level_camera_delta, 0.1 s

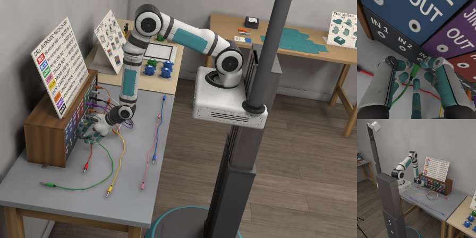R -282 1095 1450, -73 68 7, 30 23 93, 39, tips 0 -27 146, 26 -8 146, 16 22 147, -16 22 147, -26 -9 147. Camera 1169, 7 55 83, 99 -13 0

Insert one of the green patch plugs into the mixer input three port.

R500502499501498501501t500500500i500500500m500500500r500500500l500500500
